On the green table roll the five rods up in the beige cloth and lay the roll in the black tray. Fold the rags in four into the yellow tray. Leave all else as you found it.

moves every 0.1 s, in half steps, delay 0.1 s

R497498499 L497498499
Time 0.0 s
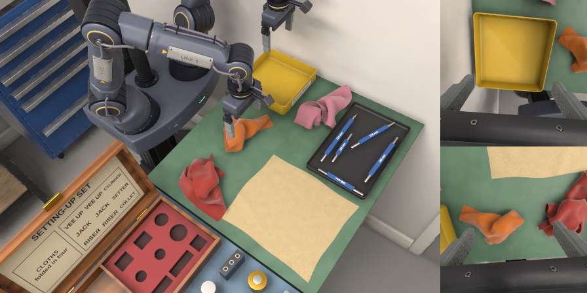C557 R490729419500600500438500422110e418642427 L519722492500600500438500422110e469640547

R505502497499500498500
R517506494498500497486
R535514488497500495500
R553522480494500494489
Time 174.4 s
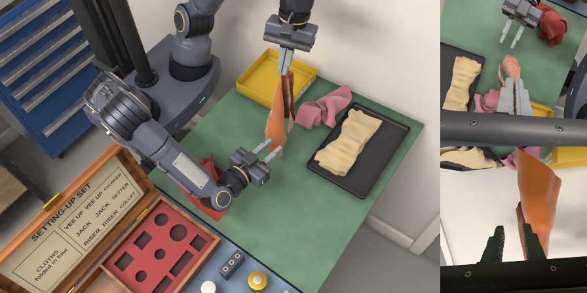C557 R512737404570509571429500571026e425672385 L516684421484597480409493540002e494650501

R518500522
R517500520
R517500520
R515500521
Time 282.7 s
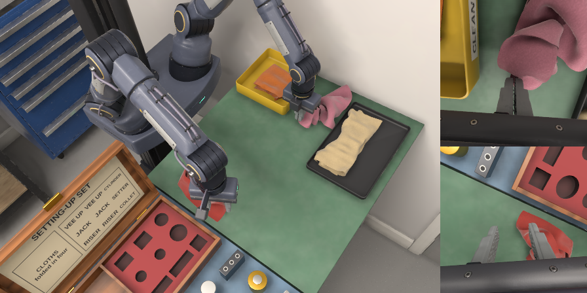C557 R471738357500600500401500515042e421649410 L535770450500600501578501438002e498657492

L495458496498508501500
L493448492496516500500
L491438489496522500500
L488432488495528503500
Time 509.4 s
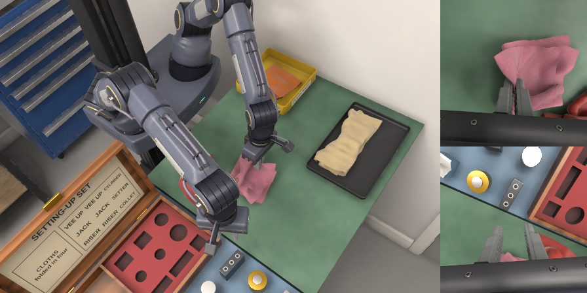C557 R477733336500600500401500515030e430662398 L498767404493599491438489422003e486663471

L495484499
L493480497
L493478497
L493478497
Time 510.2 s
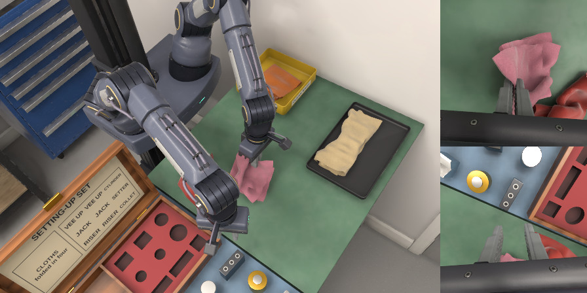C557 R477733336500600500401500515030e430662398 L496760402494599491438489422003e484661472

L497490499
hold
L499498503
hold
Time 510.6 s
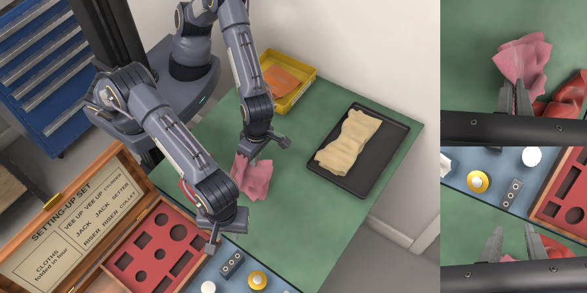C557 R477733336500600500401500515030e430662398 L496758401493599491438489422003e483660472

hold
L499494503
L498488501
L496480500
L495472499
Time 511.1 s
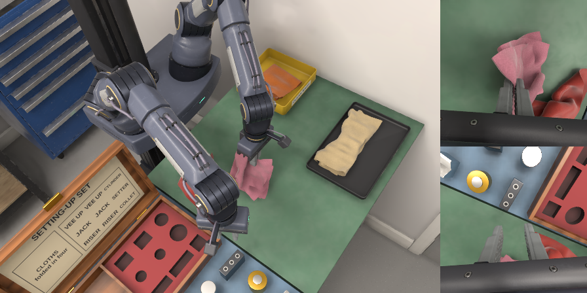C557 R477733336500600500401500515030e430662398 L496756401494599491438489422003e483660473

L495468499
L495466499
L495466503
L496466509
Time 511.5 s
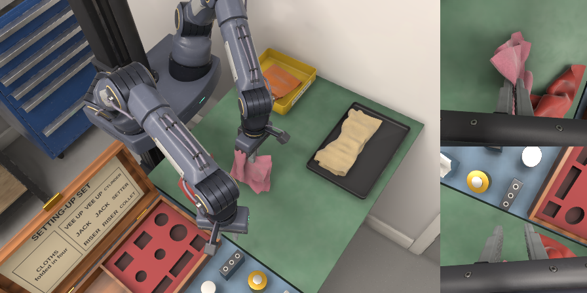C557 R477733336500600500401500515030e430662398 L495750400494599491438489422003e482658474

L499464517502500499500
L504464526
L507464531502502499500
L507466535502504499500
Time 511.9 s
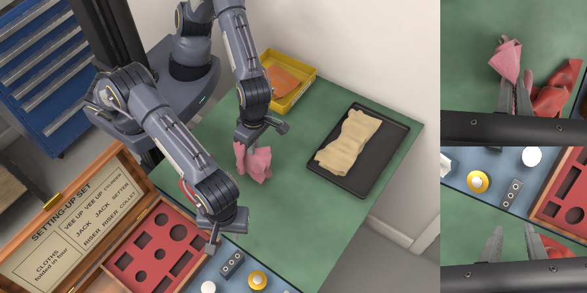C557 R477733336500600500401500515030e430662398 L495743404494600492438490422003e481655478

L507464535503504498500
L508466537
L509466539503502498500
L510472543
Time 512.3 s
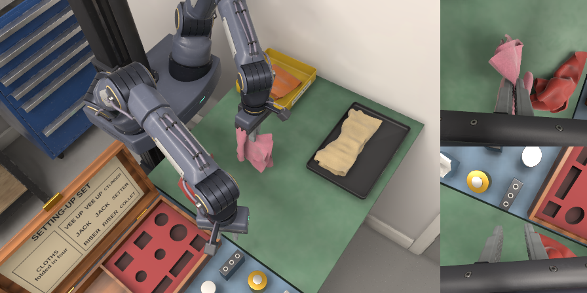C557 R477733336500600500401500515030e430662398 L497736410495600494436492424003e480650484

L509480550502502499500
L511488557502502499500
L513492560503502498500
L515494563
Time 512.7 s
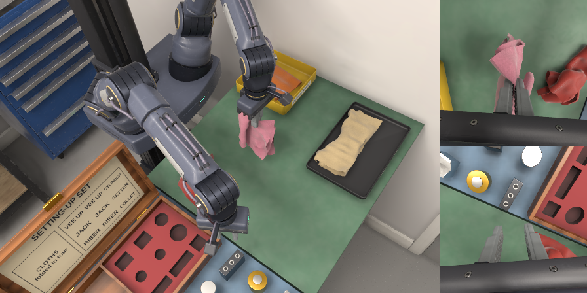C557 R477733336500600500401500515030e430663398 L499733420496600495435493424003e480646492

L513494564503502498500
L512496563
L512496563
L515496563503500498500
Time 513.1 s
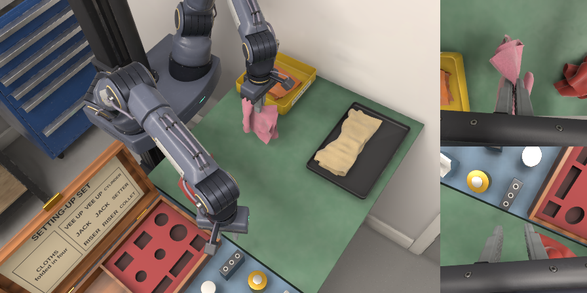C557 R477733336500600500401500515030e430663398 L502732434497600497434496425003e480642505

L514494562502502496500
L511494561
L513494564502502499500
L513496564503500498500
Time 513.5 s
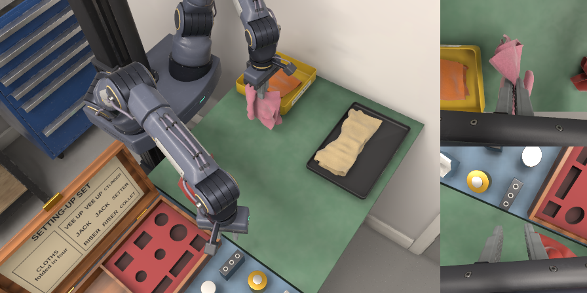C557 R477733336500600500401500515030e430663398 L505731447499600498433497426003e479640514

L514496562
L511496561503502498500
L511498557
L509500553
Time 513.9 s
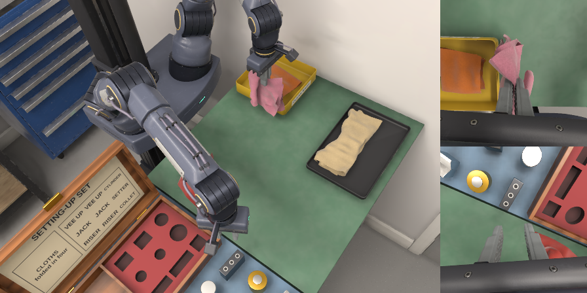C557 R477733336500600500401500515030e430663398 L508731457500600499432499426003e478639521

L510502548502500499500
L509502546503500498500
L508502544
L506502545502502499500
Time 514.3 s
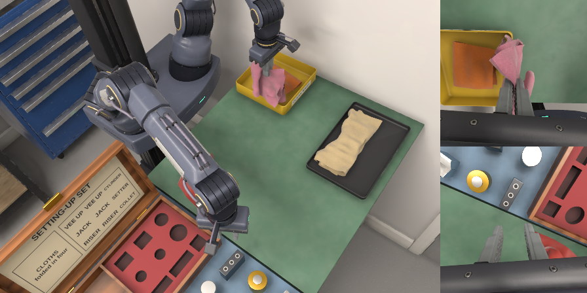C557 R477733336500600500401500515030e430663398 L510731468500600501432501426003e476639530

L508502544
L508504544502502499500
L508504544
L507502543
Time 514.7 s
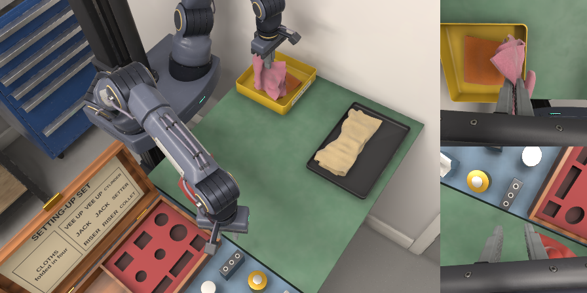C557 R477733336500600500401500515030e430663398 L512732477501600502432502427003e474639536

L507502543502500499500
L507502538503500498500
L503502528
L502502520
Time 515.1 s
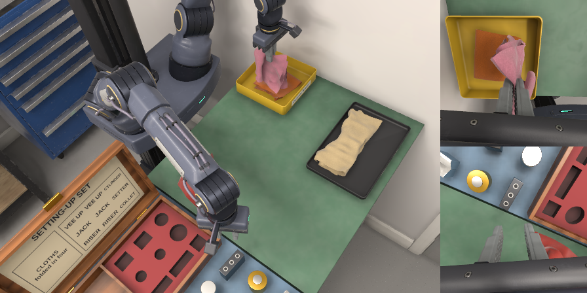C557 R477733336500600500401500515030e430663398 L513733483502600503432503427003e473639539

L500500512
hold
hold
L498498501499502498500
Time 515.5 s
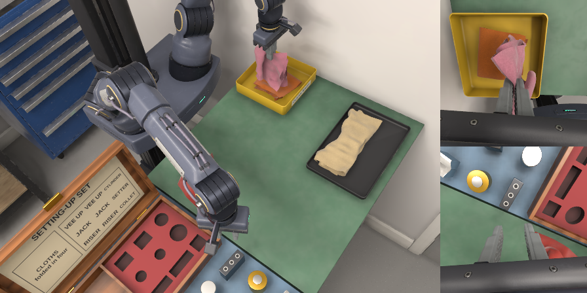C557 R477733336500600500401500515030e430663398 L514733485502600503432503427003e472639541

hold
hold
hold
hold
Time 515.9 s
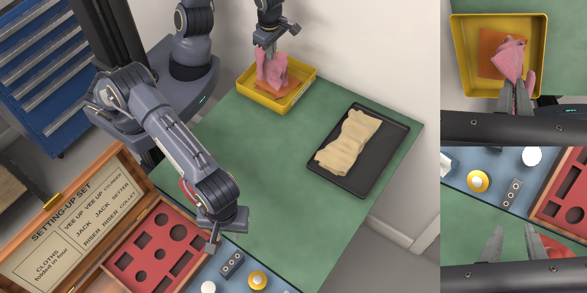C557 R477733336500600500401500515030e430663398 L514733485502600503431503428003e472639541

L497500499
hold
hold
hold
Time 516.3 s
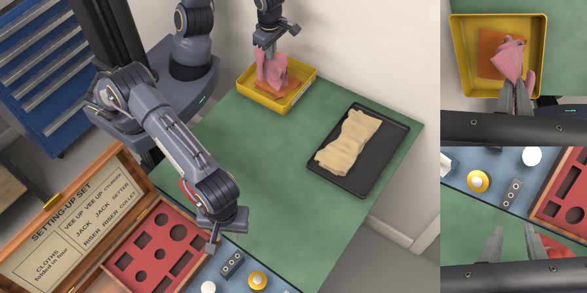C557 R477733336500600500401500515030e430663398 L513733485502600503431503428003e472639541

hold
hold
hold
hold
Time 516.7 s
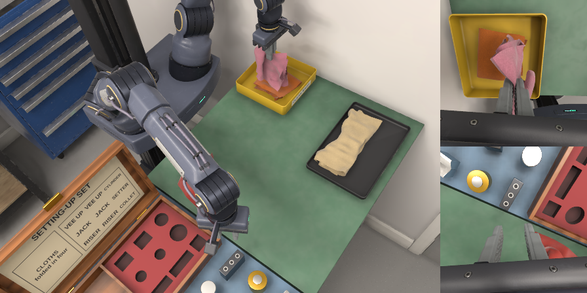C557 R477733336500600500401500515030e430663398 L513733485502600503431503428003e472639541

hold
hold
L497502499
L495506496
L490514492498500501500
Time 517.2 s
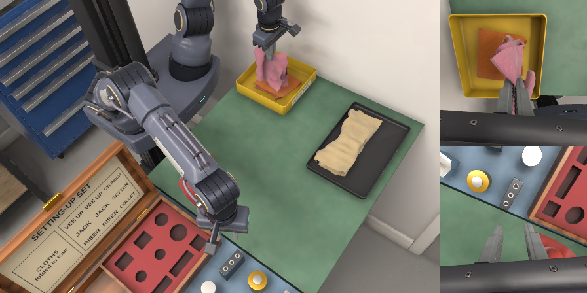C557 R477733336500600500401500515030e430663398 L513734485502600503431503428003e472639541

L487518489497500502500
L486522488
L486522488497500502500
L487524489
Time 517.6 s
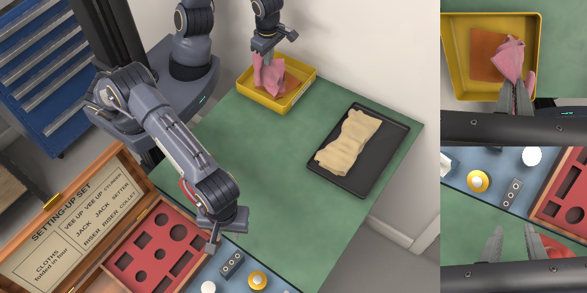C557 R477733336500600500401500515030e430663398 L511738482501600501431502428003e473639539

L489524493
L493522497
L497522499498500501500
L499522503
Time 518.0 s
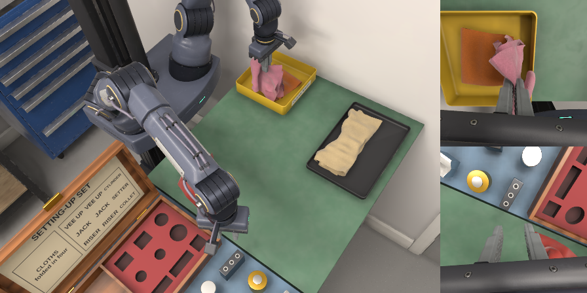C557 R477733336500600500401500515030e430663398 L510743481500600500431500428003e475639535

L500522504500500500500
L502520508502500499500
L504520511503500498500
L507518512504500495500
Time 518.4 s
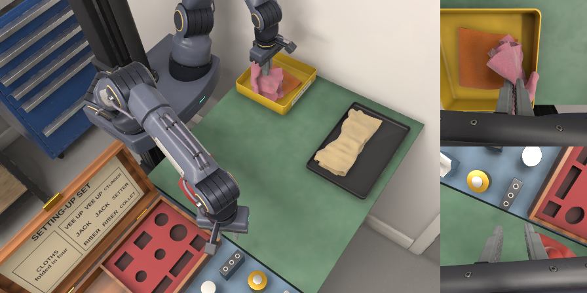C557 R477733336500600500401500515030e430663398 L510748482500600501431501428003e477639532

L508518514504500495500
L508518514504500495500
L509518515505500497500
L508518514505500497500
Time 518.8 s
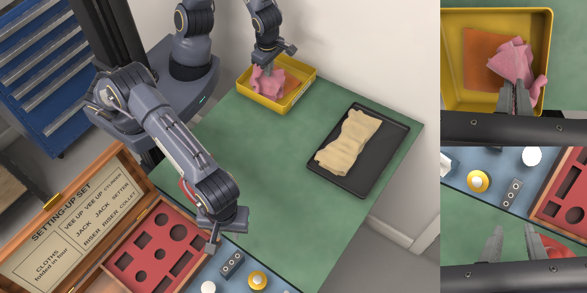C557 R477733336500600500401500515030e430663398 L512751484503600504431505428003e478639530

L510518513504500495500
L509518515504500495500
L509516515504500495500
L509516515505500497500
